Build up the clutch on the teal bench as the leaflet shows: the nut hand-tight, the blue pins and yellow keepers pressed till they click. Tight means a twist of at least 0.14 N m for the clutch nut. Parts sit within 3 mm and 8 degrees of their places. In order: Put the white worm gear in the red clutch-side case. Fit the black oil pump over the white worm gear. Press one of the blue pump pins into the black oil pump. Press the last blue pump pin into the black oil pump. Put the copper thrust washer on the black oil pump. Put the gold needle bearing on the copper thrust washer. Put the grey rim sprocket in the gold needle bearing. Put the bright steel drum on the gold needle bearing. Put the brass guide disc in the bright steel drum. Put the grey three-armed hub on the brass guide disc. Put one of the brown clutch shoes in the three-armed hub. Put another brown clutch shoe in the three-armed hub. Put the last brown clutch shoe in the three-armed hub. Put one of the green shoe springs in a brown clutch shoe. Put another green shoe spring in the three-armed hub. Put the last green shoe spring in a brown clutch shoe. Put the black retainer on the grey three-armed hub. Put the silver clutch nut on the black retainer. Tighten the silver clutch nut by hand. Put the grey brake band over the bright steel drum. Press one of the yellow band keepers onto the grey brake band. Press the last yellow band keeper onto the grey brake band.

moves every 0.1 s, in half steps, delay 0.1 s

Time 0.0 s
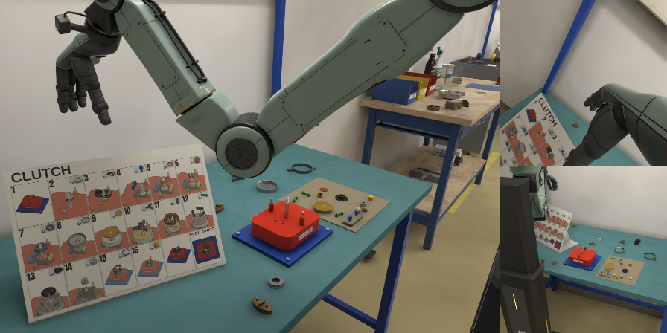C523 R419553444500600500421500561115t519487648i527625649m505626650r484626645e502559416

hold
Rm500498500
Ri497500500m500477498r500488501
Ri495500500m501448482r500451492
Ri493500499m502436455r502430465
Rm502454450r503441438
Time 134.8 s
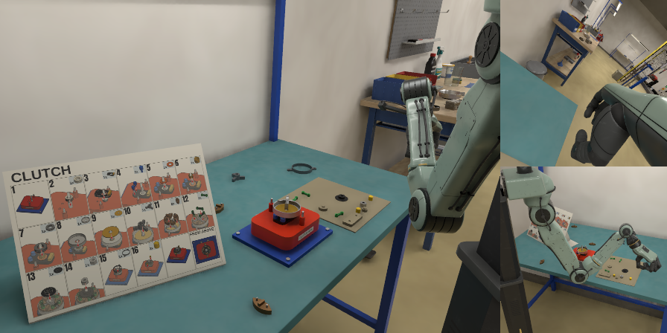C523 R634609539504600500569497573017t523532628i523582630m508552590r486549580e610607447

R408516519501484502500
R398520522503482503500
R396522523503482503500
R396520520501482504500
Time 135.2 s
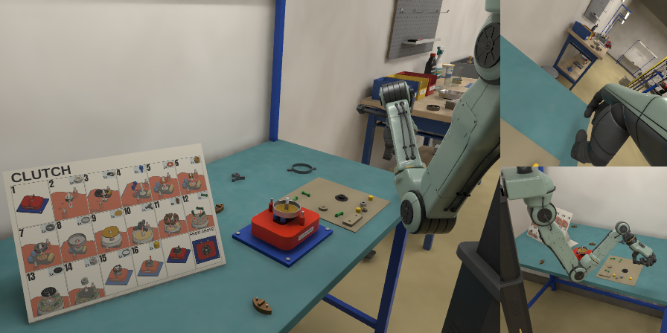C523 R613613543503600502560496580017t523532628i523582630m508552590r486549580e604608446

R396520520501482504500
R398520522504482505500
R396518523504482505500
R396518523501482504500
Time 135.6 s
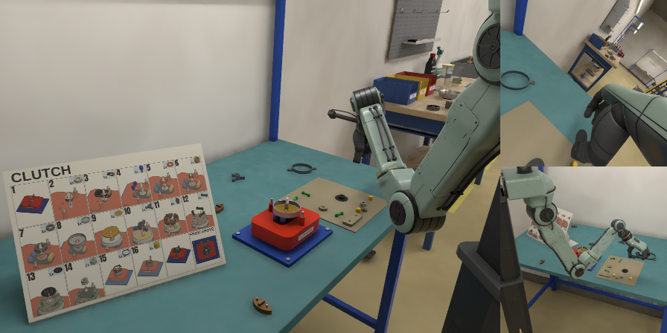C523 R590618547501600504549496587017t523532628i523582630m508552590r486549580e597607447

R398520522501482504500
R398520522502482506500
R398518522502482506500
R398518522501482504500
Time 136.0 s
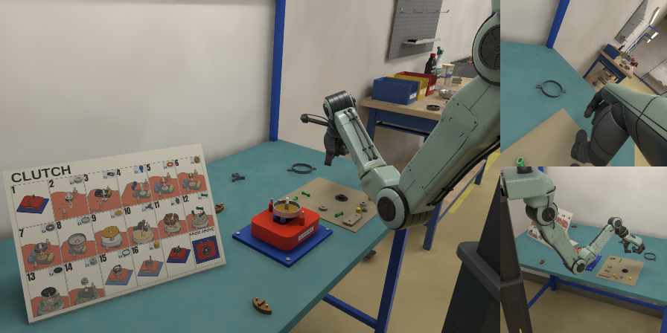C523 R566622552498600504536497593017t523532628i523582630m508552590r486549580e590604450

R397518525501484504500
R397520525502484506500
R396520523502482506500
R398518522502482506500
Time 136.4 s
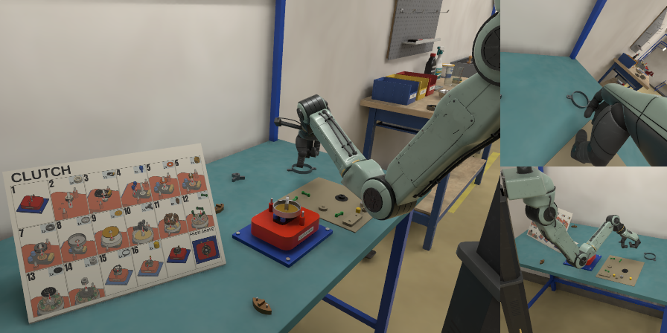C523 R546626556495600504526497597017t523531628i523582630m508552590r486549580e584601454

R398518522502482506500
R399518524503482503500
R397518525501482504500
R396518523502482506500
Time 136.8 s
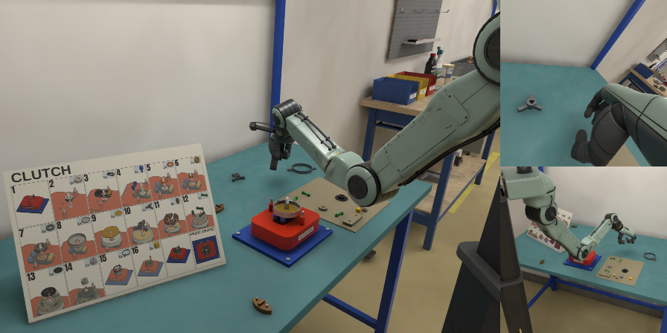C523 R522631561493600504512497599017t523531628i523582630m508552590r486549580e574595459

R399518524502482506500
R412520520501484504500
R425520517501488504500
R451520513501492504500
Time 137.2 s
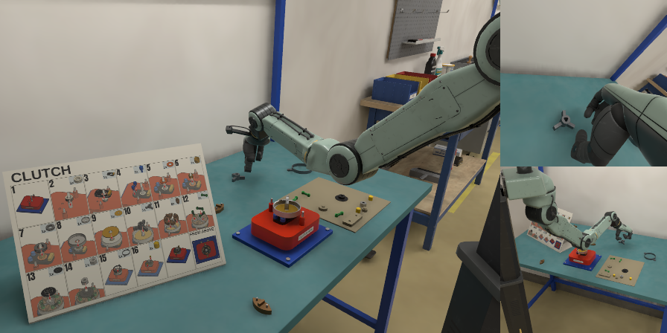C523 R500635565490599502499498600017t523531628i523582630m508552590r486549580e564584466

R475516508
R493510504503498503500
hold
hold
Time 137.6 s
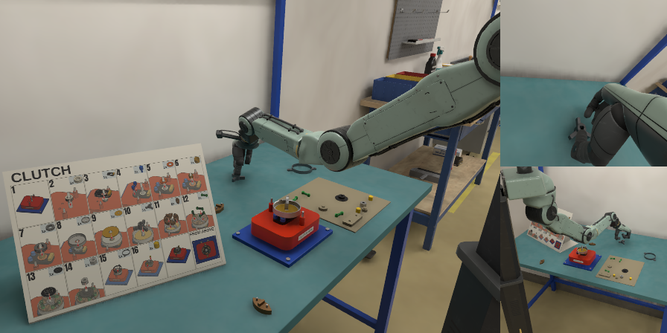C523 R492639567488599502494497600017t523531628i523582630m508552590r486549580e560579469

hold
hold
hold
hold
R505508503
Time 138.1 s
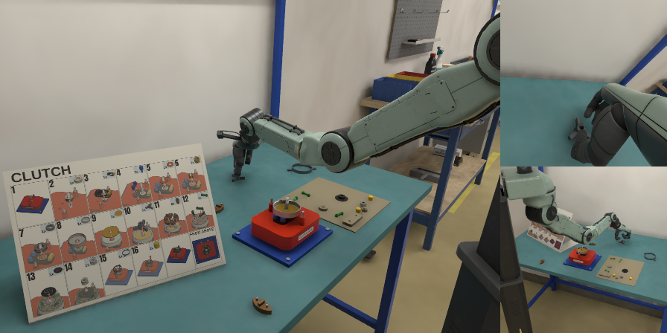C523 R493639567488599503494497600017t523531628i523582630m508552590r486549580e560579469

R509516508500498500500
R505520506
R503516503
R500510500
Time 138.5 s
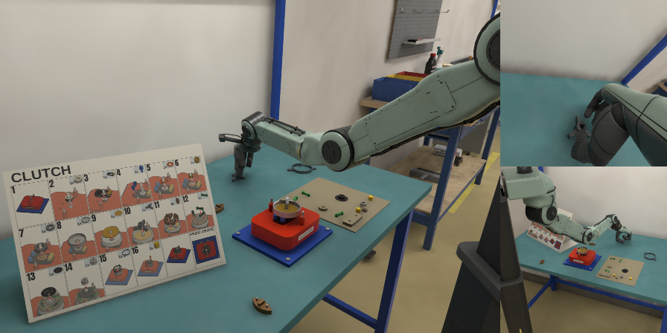C523 R494643568488599502493497600017t523531628i523582630m508552590r486549580e560579470

hold
hold
Rt500501500i500499500
Rt499504500i500496500
hold
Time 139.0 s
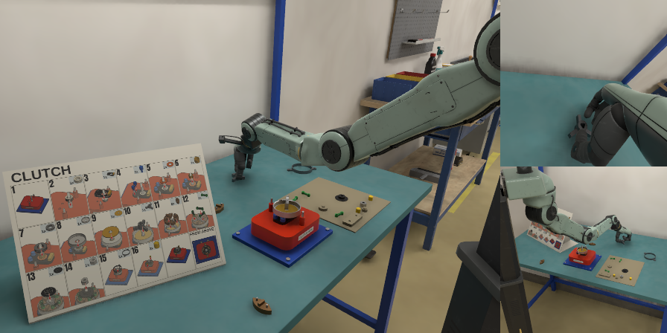C523 R494643568488599502493497600015t522533628i523581630m508552590r486549580e560579470

Rt500504500i500496500
Ri500496500
Ri500496500
Rt500502500i501495500
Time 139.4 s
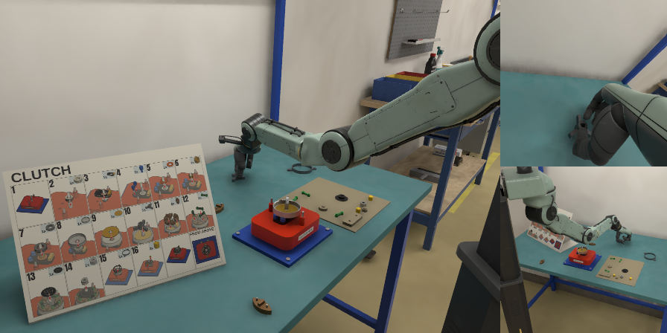C523 R494643568488599502493497600008t522537628i524575630m508552590r486549580e560579470

Rt500502500i501495500
Rt500503500i501495500
Rt500498500i499500500
Rt500502498i500497498m500500499r500500499
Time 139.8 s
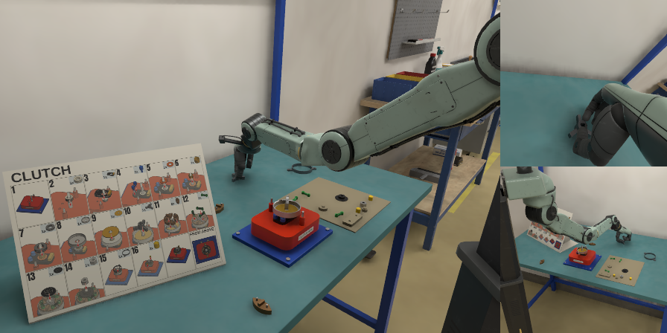C523 R494643568488599502493497600006t522537629i524572631m508552590r486549580e560579470

Rt501505497i501494497m500499496r500500496
Rt501508497i502492496
Rm500500496r500500496
Rt500509497i501491496m500500496r500500497
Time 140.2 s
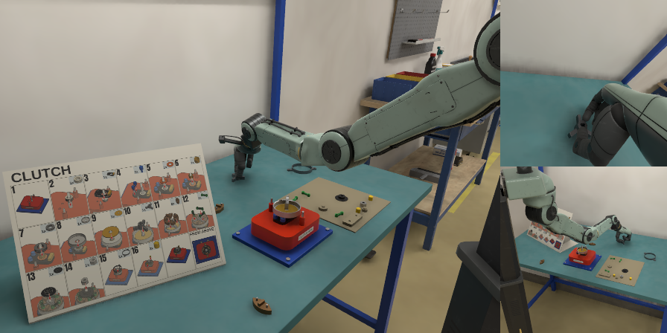C523 R494643568488599502493497600006t523537628i525572630m508552586r487549576e560579470

Rm500500496r500500497
Rm500500496r500501497
Rt501508497i502492496m500500496r500501497
R500492500t500505498i501495498m500500496r500501497
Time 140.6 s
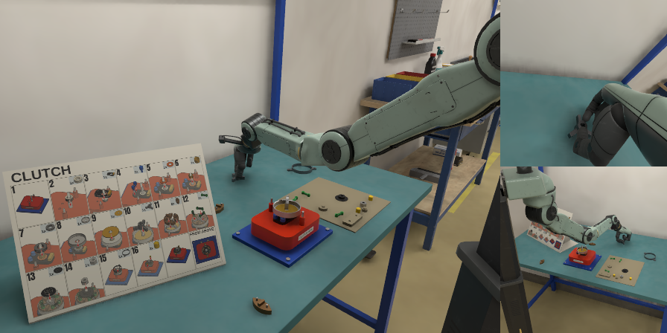C523 R494643568488599502493497600005t522537629i524572631m508552581r486549572e560579470

R500484500t500504498i501496498m500500497r500501497
R500474500m500501498
R503466497r500501498
R507454484499498498500i501495498m500502499
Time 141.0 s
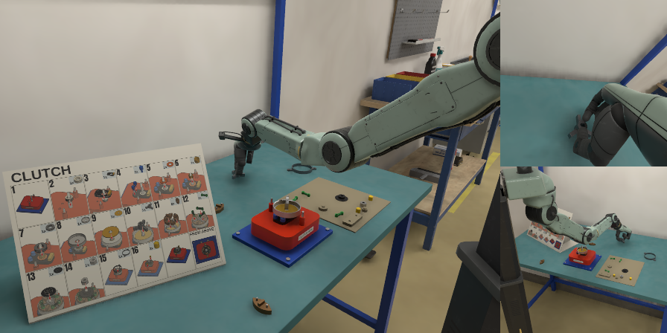C523 R494638568488599503494497600006t522537629i524572631m508553577r486551568e561580469

R514448467499496498500t501506498i501494497
R519456449500496500500t501507497i501493496m500501499
R523468438500494500500t501508497i501492496
R525472431499494498500t501509496
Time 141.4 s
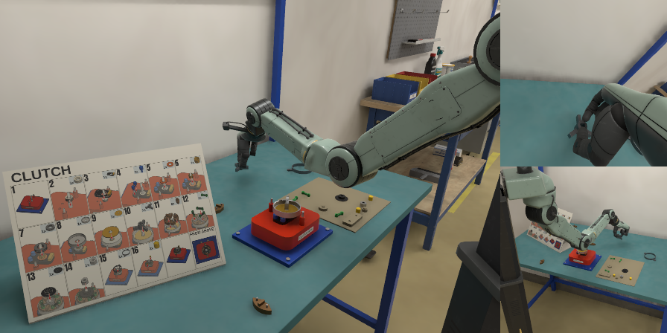C523 R498628558488599503490496599007t522537629i524572631m508554576r486551568e566589461

R527472424497494500500i502491496
R532472417497492500500
R535470412499492498500
R535468409499492498500
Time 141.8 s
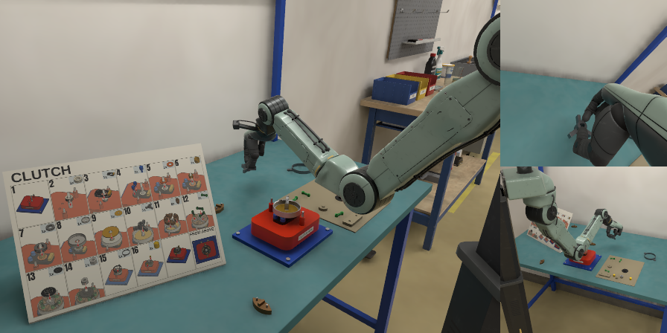C523 R504623542487599502486496599007t522537629i525571631m508554576r486551568e571597452

R532470409497492500500
R532470409496492498500
R534470410496492498500
R534470410499492498500
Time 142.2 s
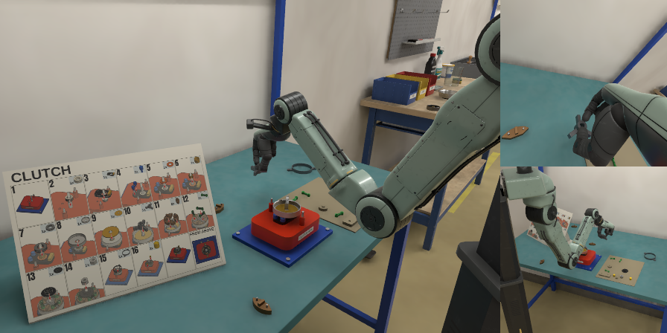C523 R513615520487599501480496598007t522537629i525571631m508554576r486551568e580606438

R535470409499492498500
R534468408496492498500
R534468410496492498500
R532470412497492500500
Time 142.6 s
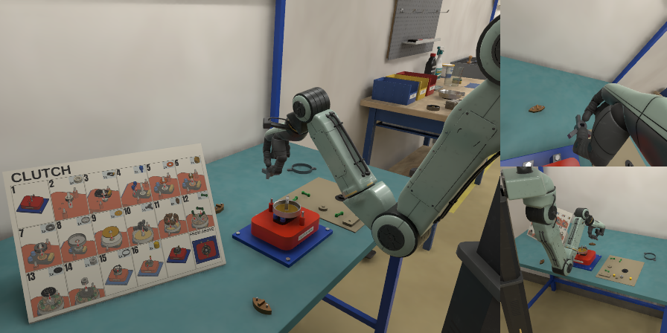C523 R521607500487599501474496596007t522537629i525571631m508554576r486551568e587611428

R534474413499492498500
R532482417497492497500
R527504430496492498500
R520524446
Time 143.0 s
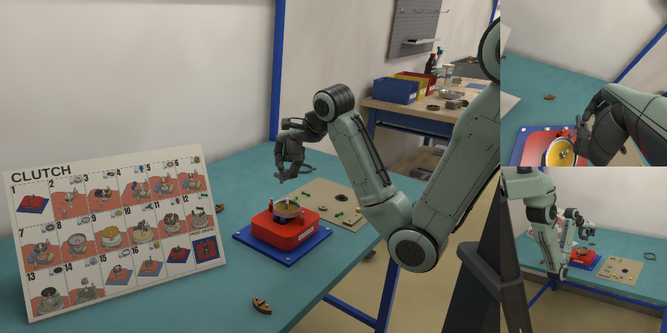C523 R528604482487599500469496595007t522537629i525571631m508554576r486551568e594613420

R511530470
R504522489
R500512497
R500504500500498500500
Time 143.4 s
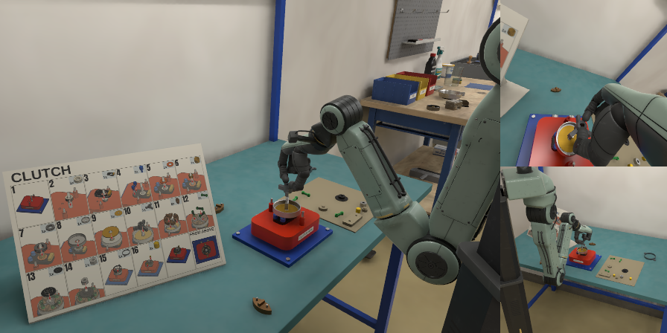C523 R530609478488599499468497595007t522537629i525571631m508554576r486551568e599614415

hold
hold
hold
hold
hold
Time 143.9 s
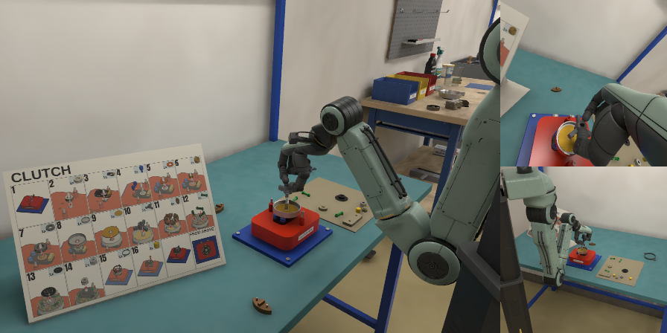C523 R529609478488599499467497594007t522537629i525571631m508554576r486551568e600614415

R499508498
R500520497
R502530499
R500534500
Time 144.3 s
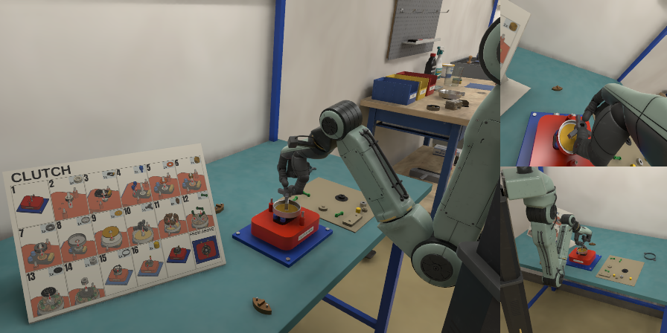C523 R529613478488599499467497594007t522537629i525571631m508554576r486551568e602615413

R500532500
R502528499
R502524499500502500500
R500520500500504500500
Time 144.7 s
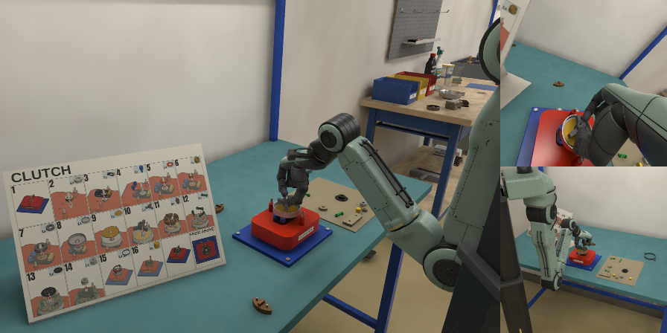C523 R529620478488599499468497595007t522537629i525571631m508554576r486551568e606615410

R500512500
R500504500
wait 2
Rt501505498i501495497
Rt500501500i500499500
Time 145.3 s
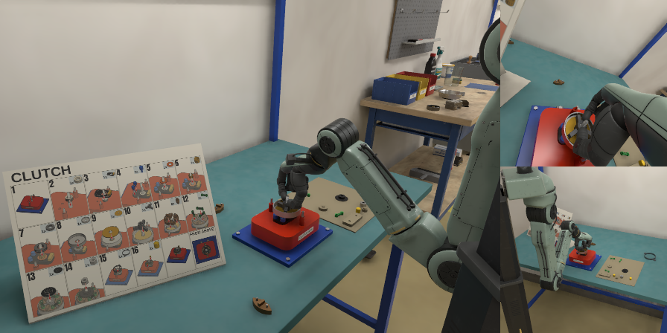C523 R529621478488599499469497595007t522537629i525571631m508554576r486551568e607615409

Rt500499500i500501500
hold
Rt500498500i500502500
Rt500496500i499506500m500499505r500498504
Rm500500507r500499506
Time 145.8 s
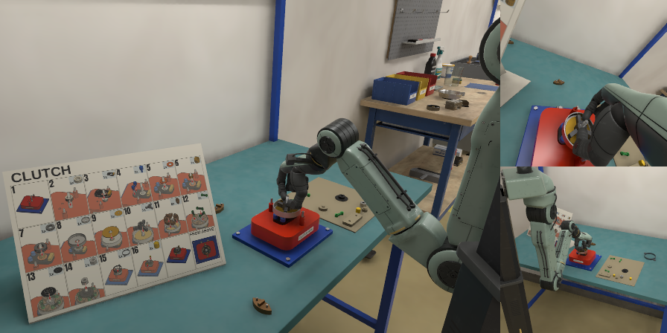C523 R529622478488599499469497595010t522535629i524574631m508554577r486551569e607615409

Rt500499500m500500507r500499506
Rt500501500m500500507r500499507
Ri500500499m500499506r500499506
Rm500499505
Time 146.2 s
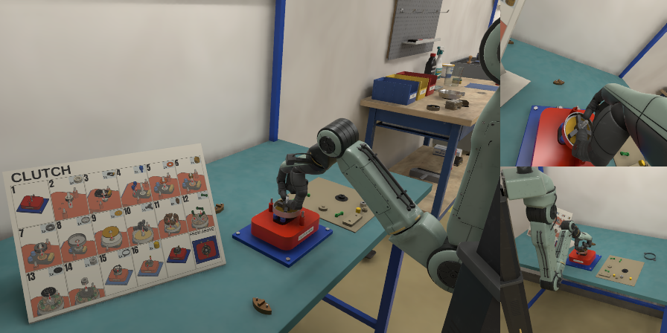C523 R529622478488599499469497595012t522534629i524578631m508553587r487549578e607615409

hold
Rr500500501
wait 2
R500474500
R500448503t500498500i499502500
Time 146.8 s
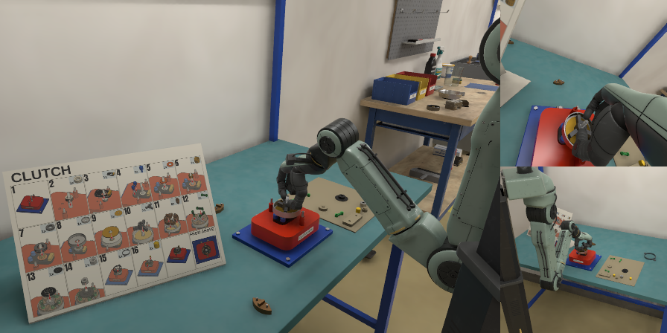C523 R529622478488599499469497595012t522534629i524578630m508553589r487549580e607615409

R499440514502494499500t500495500i499506500
R499444530502484496500t500493500i499507500
R499468545500476494500
R500498558502470493500
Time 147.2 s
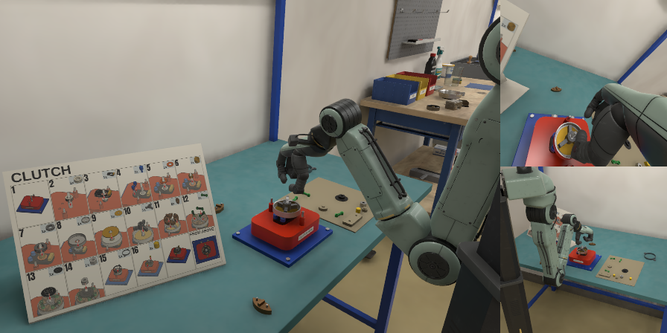C523 R529608482489599499461496592020t522529629i523584630m508553589r487549580e597614419

R499514564505468493500i500501500
R499520564505466493500
R501524562505466493500
R499524564506466495500
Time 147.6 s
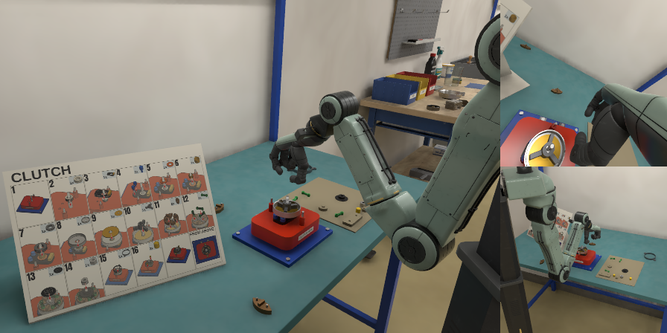C523 R529611494495600499441498581022t522527629i523585630m508553589r487549580e595613425

R499524564506466495500
R499522564507466496500
R499522564507466496500
R499524564507468496500
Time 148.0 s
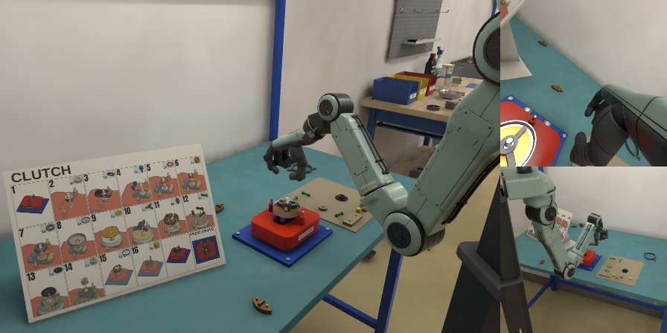C523 R529616509499600503422498562022t522527629i523585630m508553589r487549580e593611434

R499524564509468498500
R501524562509466498500
R501524562510466497500
R501524562509466498500
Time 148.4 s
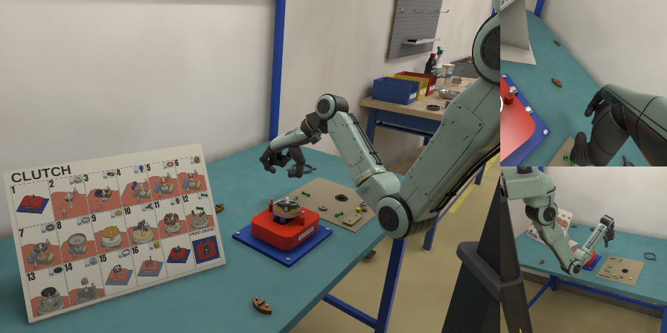C523 R529622525501600509407497536023t522527629i523585630m508553589r487549580e591606447

R501522562509466498500
R501522562510466499500
R502524564508466501500
R504522563508468501500
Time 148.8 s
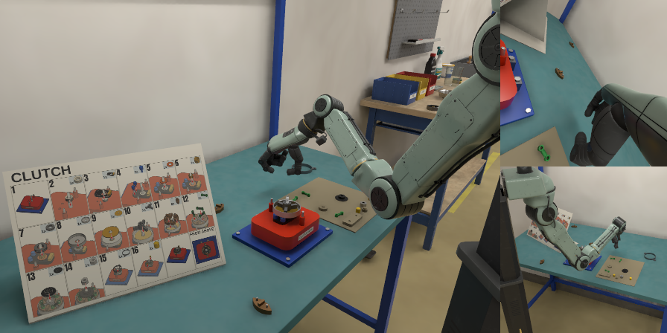C523 R529627538499599515401497513023t522527629i523585630m508553589r487549580e590601456

R502522561510468499500
R502522561510466502500
R500518555508470503500
R501516547507476502500
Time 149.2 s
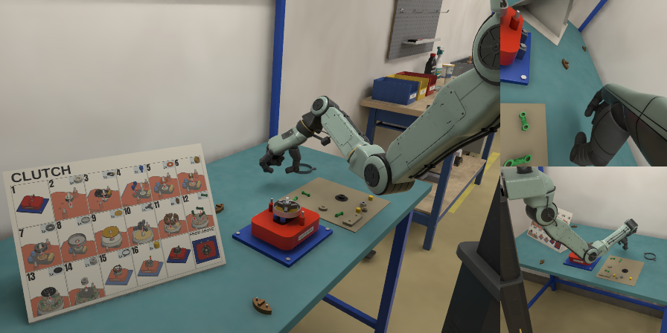C523 R529632552494598520401497487023t522527629i523585630m508553589r487549580e588592470

R503510531506484500500
R502504517504490499500
R501502507503496500500
hold
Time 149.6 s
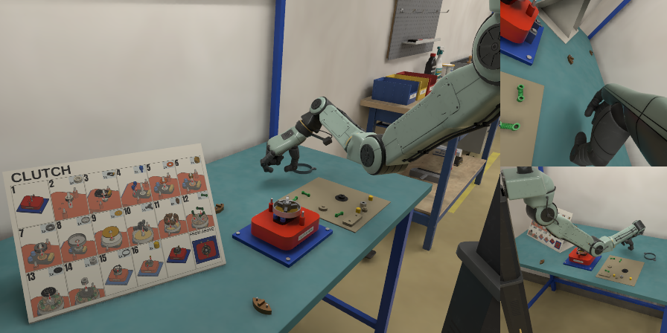C523 R529635560491597523404497473023t522527629i523585630m508553589r487549580e587584478

hold
hold
hold
B502500504
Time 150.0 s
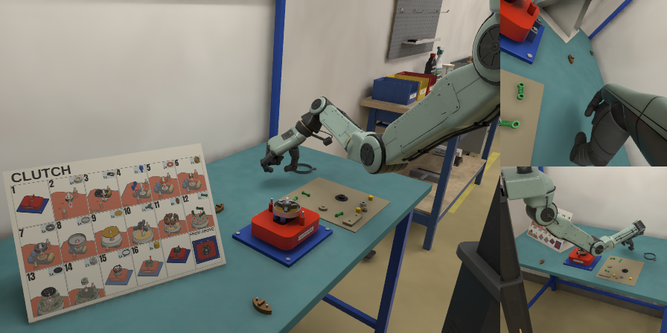C523 R529635560490597523404497473023t522527629i523585630m508553589r487549580e588584478

B506500511
B511500519
B515500526
R497502503 B518501533
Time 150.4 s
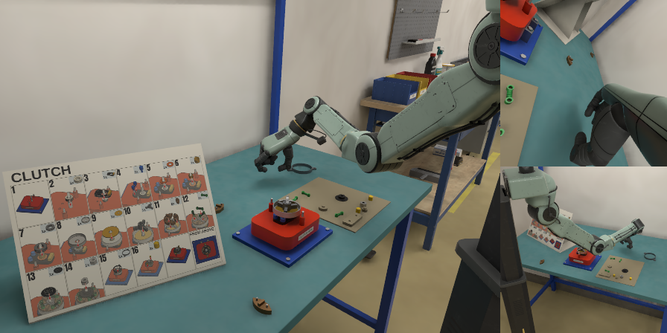C523 R520635560489597523405497468023t522527629i523585630m508553589r487549580e583585481

R497500500 B522501540
B525501545
B528501550
R497502500 B531502555
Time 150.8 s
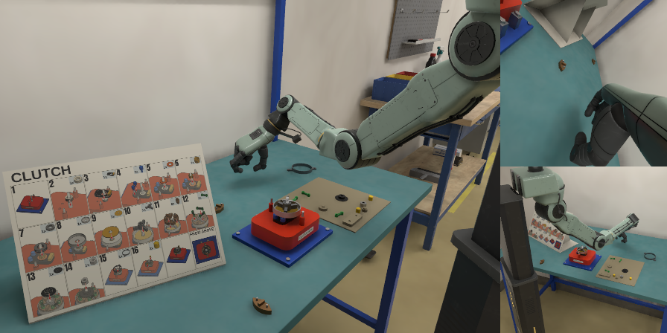C523 R495635556486597521411497455023t522527629i523585630m508553589r487549580e568584487

B533502559
B534502561
B536502563
R500500500500498500500 B537502565
